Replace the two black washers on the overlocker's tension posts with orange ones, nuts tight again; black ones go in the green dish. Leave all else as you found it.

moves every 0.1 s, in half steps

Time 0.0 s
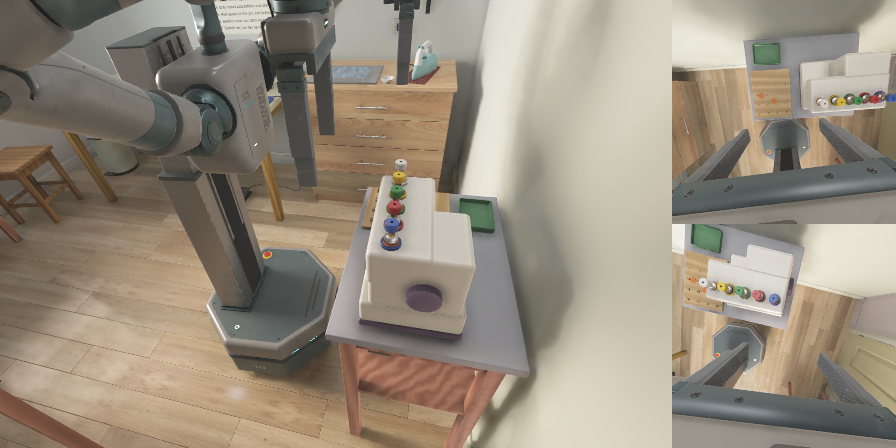C541 R492557353500600500484500401128e413512329 L535560443500600500484500401128e520507526

R497498504 L497498504
B500496496
B500485485
B499472470
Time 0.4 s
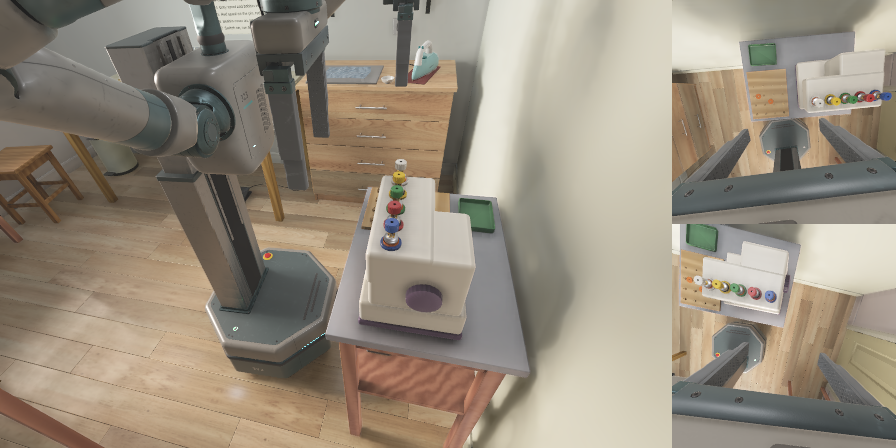C541 R487557348500600499481499402128e410512327 L534560437500600499481499402128e521507521

B498460458
B498451449
B498447445
B498449446
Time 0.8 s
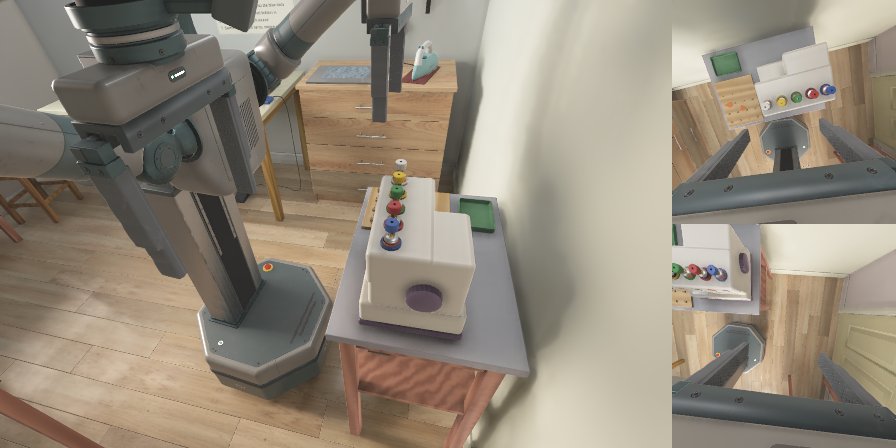C541 R460558314500600500466500406128e382512309 L519560394500600501466500406128e521506485

B498454451
B498463460
B498475473
B499489487
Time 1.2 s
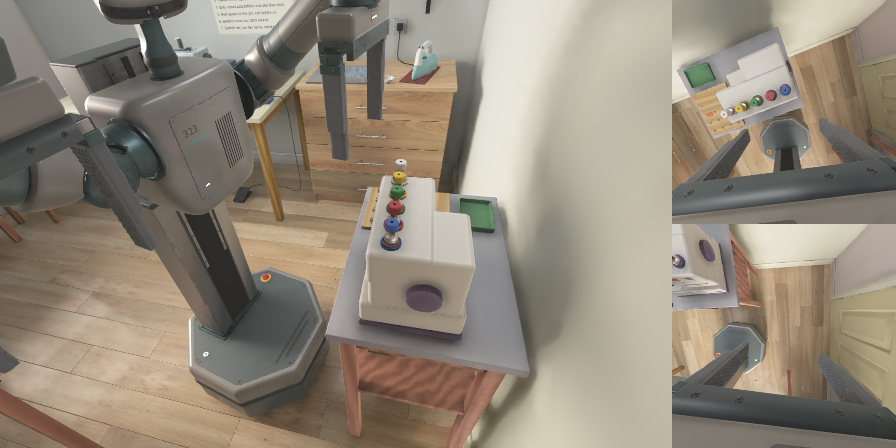C541 R438558296500600501456501410128e358512297 L506560369500600501456501410128e517506455

hold
hold
L502500502
hold
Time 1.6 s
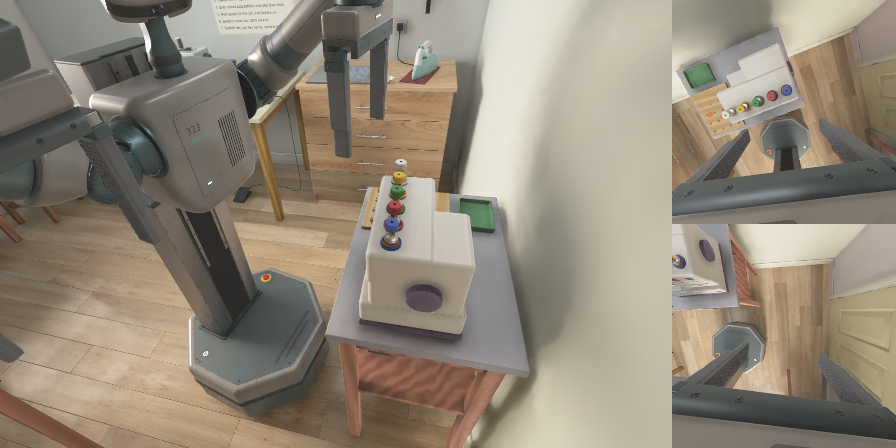C541 R440557298500600500456500410128e357512297 L508560371500600500456500410128e517507454

hold
R496498499
hold
hold
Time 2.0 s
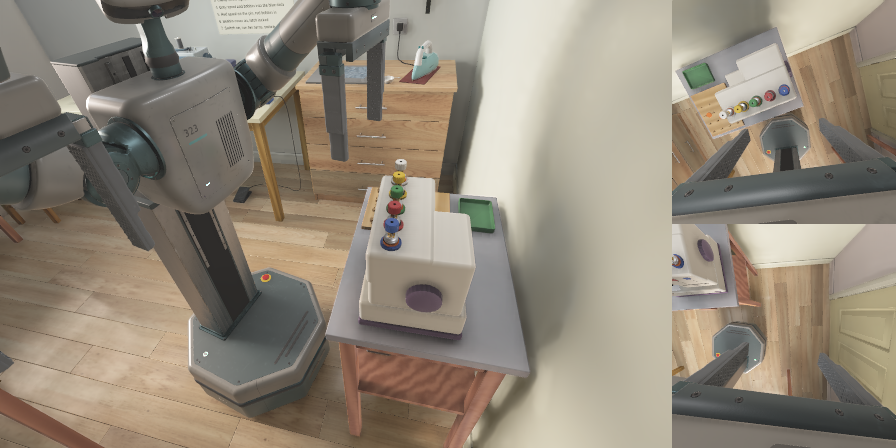C541 R439557296500600500456500410128e357512297 L507560370500600500456500410128e517507453

hold
hold
hold
L509516505500508500460
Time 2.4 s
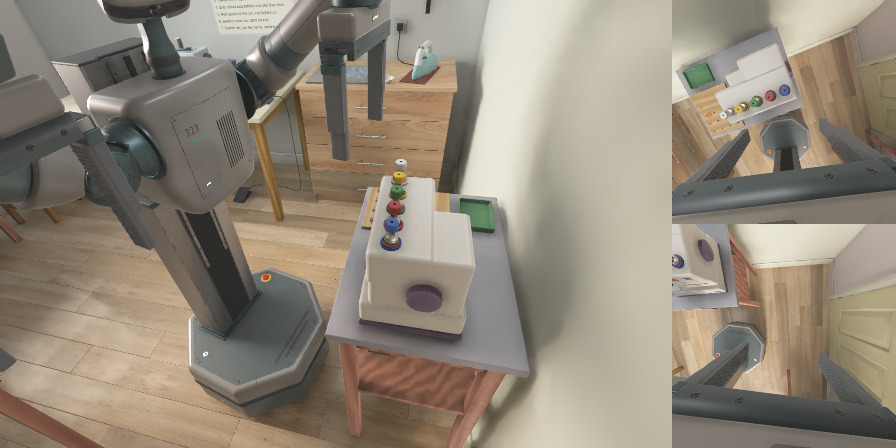C541 R439557296500600500456500410128e357512297 L507560370500600500456500410128e517507454

L525534508500516500460
L541558512500526500460
L551572512500534500460
L553584512500538500460
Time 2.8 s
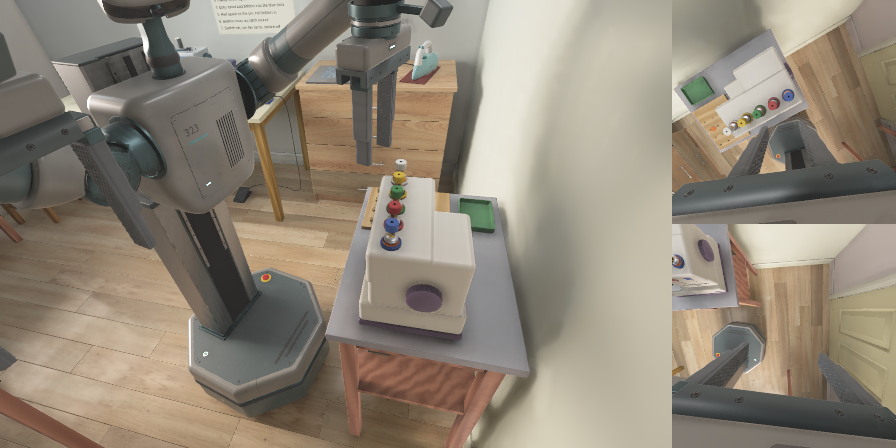C541 R439557297500600500456500410128e357512297 L514570371500600500442500419046e522513455

L551588512498540500479e543560511
L543590511498538500500
L533590509498536500500
L521578507500532498500
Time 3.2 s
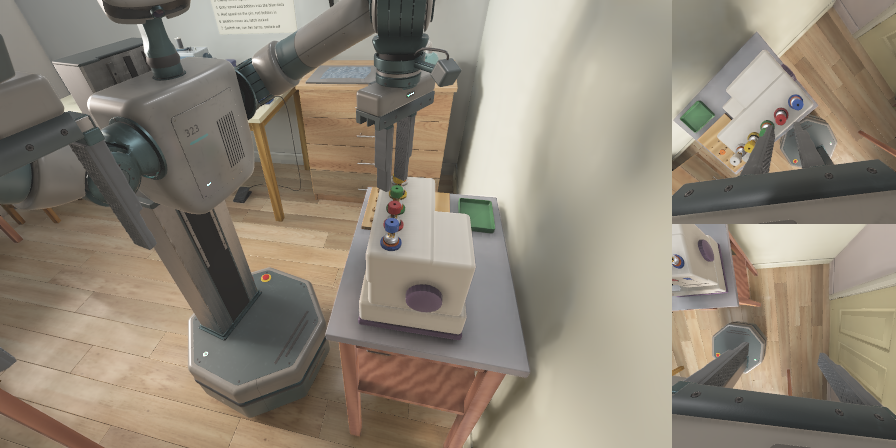C541 R439557297500600500456500410128e357512297 L521586373500600500425500434035e530524457

L511562506500526498500
L506536503
hold
hold
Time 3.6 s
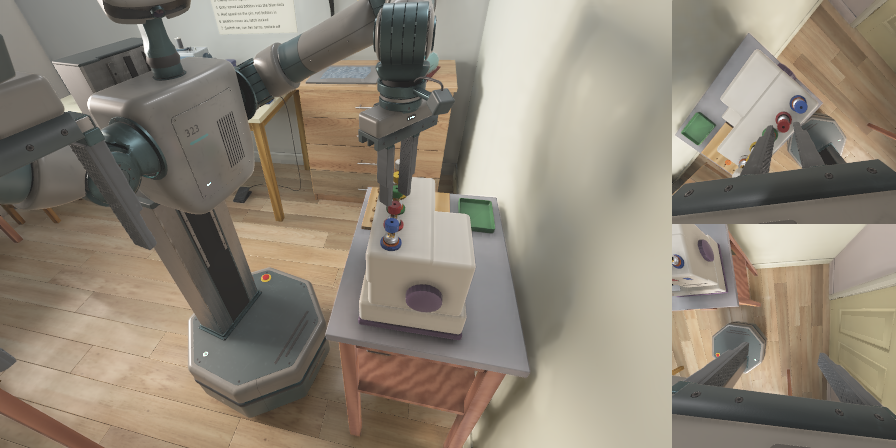C541 R439557297500600500456500410128e357512297 L523593373500600500419500441035e533529457

hold
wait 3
L497496506
hold
hold
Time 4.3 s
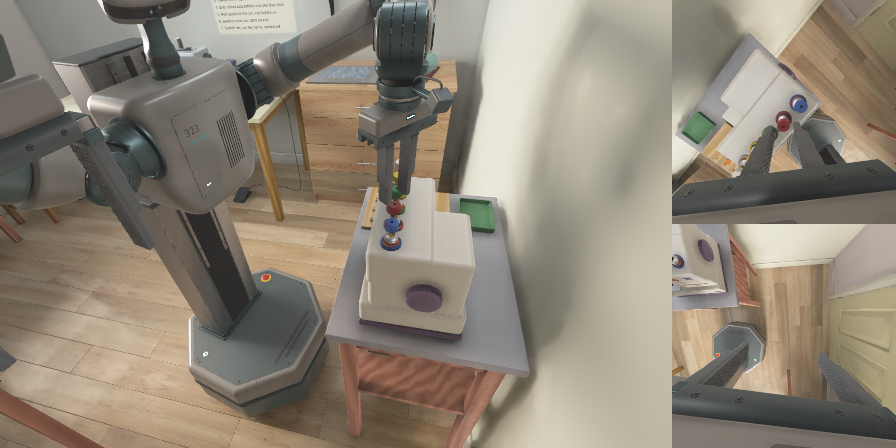C541 R439557297500600500456500410128e357512297 L522593373500600500419500441035e533529458

hold
L499498504
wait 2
L499516504
L500532502
L502540502
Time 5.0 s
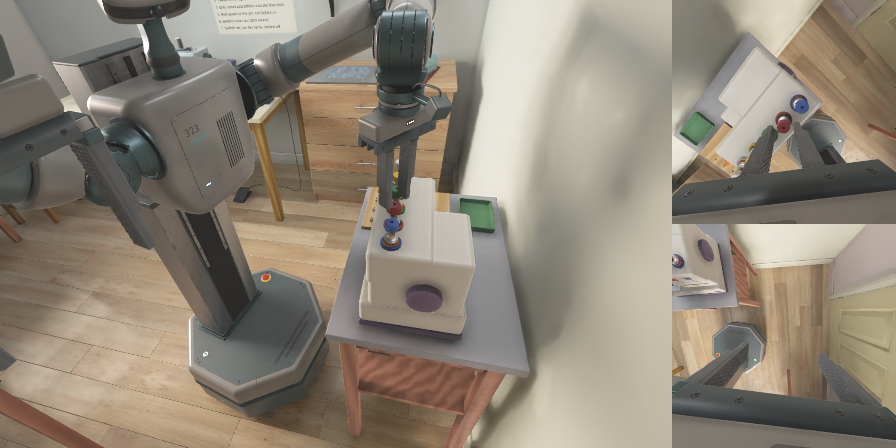C541 R439557297500600500456500410128e357512297 L523596373500600500419500441035e533530458

L502536502e507516497
L499526504
L497516504
L497508504
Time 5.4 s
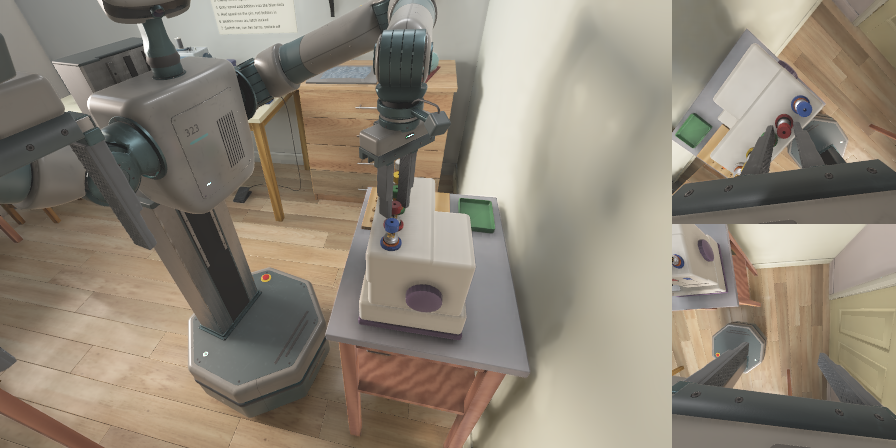C541 R439557297500600500456500410128e357512297 L523601373500600500419500441035e534532458

hold
L500500502
L500498502500500500484
hold
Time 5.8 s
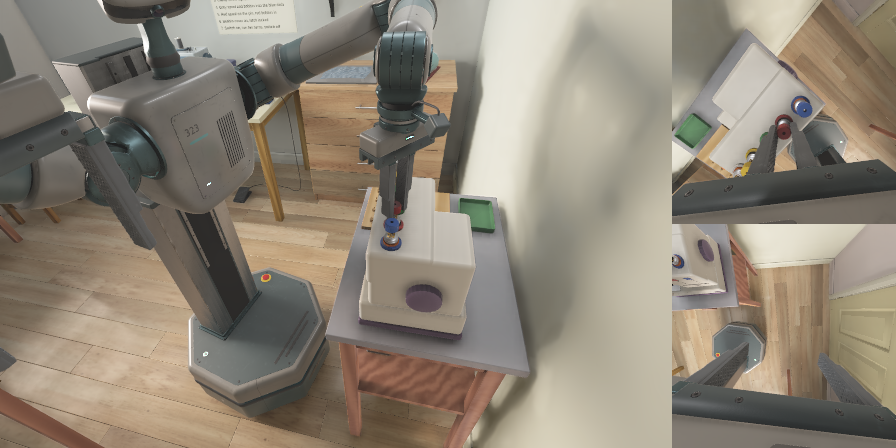C541 R439557297500600500456500410128e357512297 L523601373500600500419500441024e534533458

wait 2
L499498504500494500495
L499498504500456500500
L499498504500412500500
L499498504500382500500e486470498
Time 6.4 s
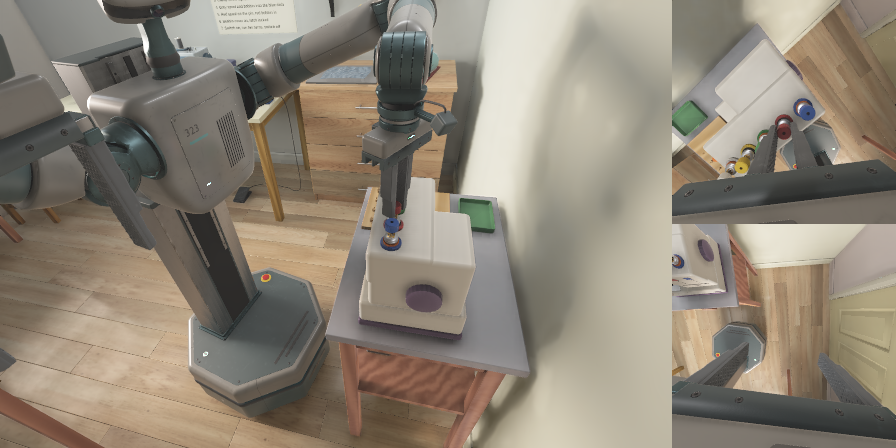C541 R439557297500600500456500410128e357512297 L523601373500600500434500424024e534531458

L499498504500372500500
L499498504500370500500e480462497
L499498504500368500500
L499498504500368500500
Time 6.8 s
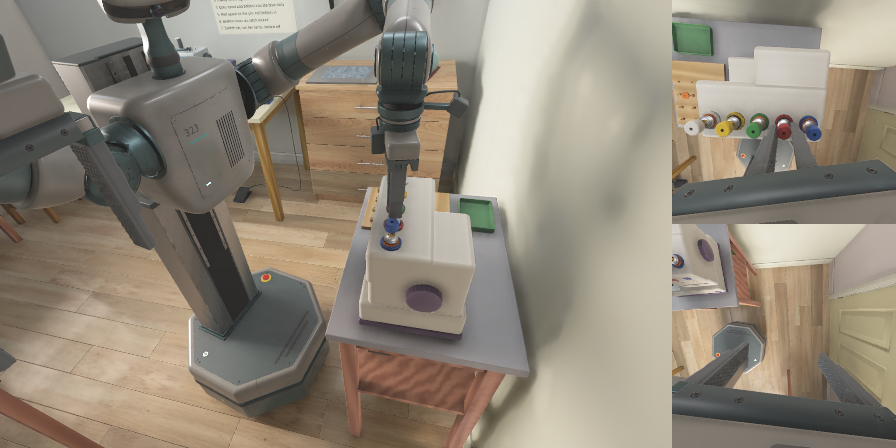C541 R439557297500600500456500410128e357512297 L523601373500600500507500400024e531525458

L499498504500368500500e475460494
L499498504500368500500
L499498504500368500500
L499498504500368500500e469458489
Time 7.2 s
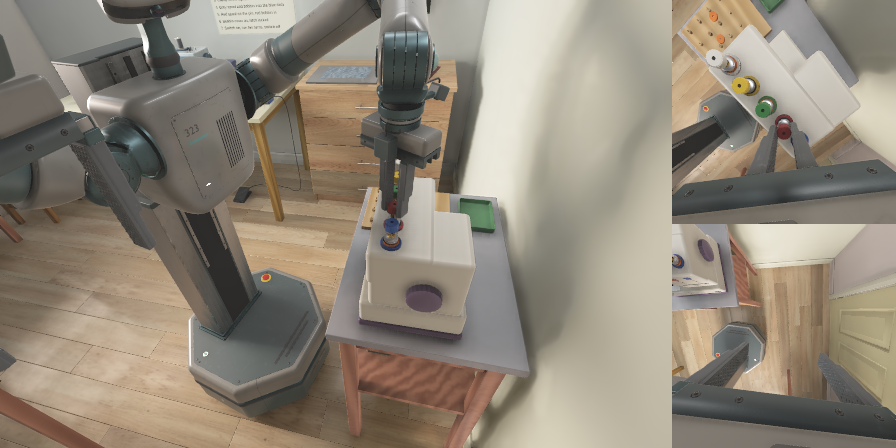C541 R439557297500600500456500410128e357512297 L523601373500600500576500436024e526518457

L499498504500368500500
L499498504500368500500
L499498504500368500500
L499498504500368500500e457456479
